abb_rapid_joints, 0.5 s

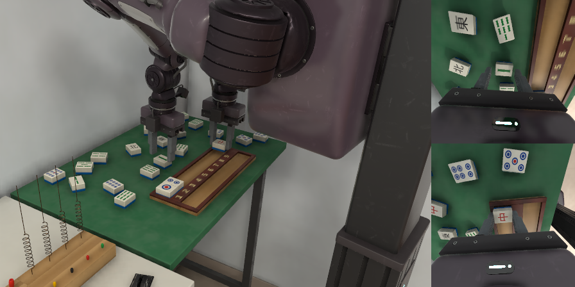R joints 93 47 -119 113 -64 -8 54, 400 -197 36, 0 1 -100, -99 -17 0, 39. L joints 99 -3 -127 80 -54 14 88, 469 -34 37, 0 0 -100, -100 -4 0, 52. Torso joints 742. Base. Camera -237 686 568, 53 -72 -44, -78 -62 6
T_ROB_R: MoveAbsJ [93.5,46.7,-119.2,113.0,-63.9,-8.1,54.1], vmax, fine, tool0;
T_ROB_R: g_MoveTo 38.8;
T_ROB_L: MoveAbsJ [98.8,-3.5,-126.8,80.2,-54.4,14.5,87.7], vmax, fine, tool0;
T_ROB_L: g_MoveTo 51.9;
Set_torso [742.2];
Set_base [0.0,0.0,0.0];

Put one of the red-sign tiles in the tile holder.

T_ROB_R: MoveAbsJ [92.6,47.0,-119.7,112.2,-62.9,-8.7,52.8], vmax, fine, tool0;
T_ROB_R: g_MoveTo 29.8;
T_ROB_L: MoveAbsJ [96.5,-4.3,-127.8,78.3,-53.5,13.5,87.0], vmax, fine, tool0;
Set_base [-0.2,0.0,0.0];
